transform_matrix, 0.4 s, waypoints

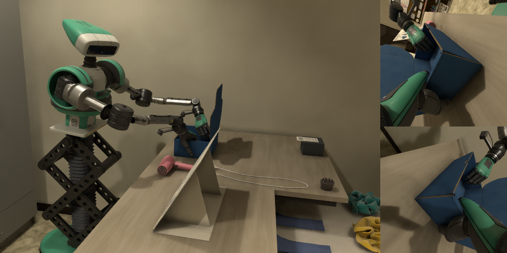R 559 69 822, 45 -12 -89, 0 99 -13, 5, tips 14 37 124, 21 57 124, 4 56 125, -13 55 121, -27 53 109. L 582 348 829, 46 2 -89, -2 100 1, 4, tips 14 -37 124, 21 -56 124, 4 -57 125, -12 -57 121, -27 -57 109. Base. Camera 887 -1677 1462, -19 95 -27, 98 20 3
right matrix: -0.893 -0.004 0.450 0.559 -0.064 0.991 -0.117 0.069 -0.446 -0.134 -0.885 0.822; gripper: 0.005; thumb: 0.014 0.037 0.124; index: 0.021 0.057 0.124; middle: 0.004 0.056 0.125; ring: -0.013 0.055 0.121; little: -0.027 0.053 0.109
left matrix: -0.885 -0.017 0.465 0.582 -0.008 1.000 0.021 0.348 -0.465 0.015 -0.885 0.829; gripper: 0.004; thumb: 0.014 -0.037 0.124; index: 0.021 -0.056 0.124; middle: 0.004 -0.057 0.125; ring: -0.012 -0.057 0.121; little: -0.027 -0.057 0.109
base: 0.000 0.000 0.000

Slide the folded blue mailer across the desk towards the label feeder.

right matrix: -0.892 -0.002 0.451 0.559 -0.062 0.991 -0.118 0.070 -0.447 -0.133 -0.885 0.828; gripper: 0.010; thumb: 0.014 0.034 0.124; index: 0.021 0.059 0.125; middle: 0.004 0.060 0.125; ring: -0.013 0.059 0.121; little: -0.027 0.056 0.109
left matrix: -0.881 -0.017 0.473 0.581 -0.010 1.000 0.018 0.349 -0.473 0.011 -0.881 0.834; gripper: 0.010; thumb: 0.014 -0.034 0.124; index: 0.020 -0.059 0.125; middle: 0.004 -0.059 0.125; ring: -0.012 -0.061 0.121; little: -0.027 -0.060 0.109
